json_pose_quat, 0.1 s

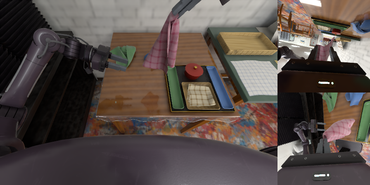R 443 -101 1109, 9 62 -78, 2 -78 -62, 2. L 464 63 894, -9 -94 -32, 99 -6 -13, 40. Base. Head 0 60. Camera 122 0 1249, 50 0 -87, 0 -100 0
{"right": {"position": [0.443, -0.101, 1.109], "rotation": [0.328, -0.944, 0.003, -0.044], "gripper": 0.002}, "left": {"position": [0.464, 0.063, 0.894], "rotation": [0.361, 0.564, 0.584, -0.458], "gripper": 0.040}, "base": [0.000, 0.000, 0.000], "head": [0.000, 1.046]}

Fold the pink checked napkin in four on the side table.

{"right": {"position": [0.442, -0.101, 1.110], "rotation": [0.328, -0.944, 0.003, -0.045], "gripper": 0.004}, "left": {"position": [0.448, 0.049, 0.898], "rotation": [0.377, 0.543, 0.624, -0.417], "gripper": 0.034}}
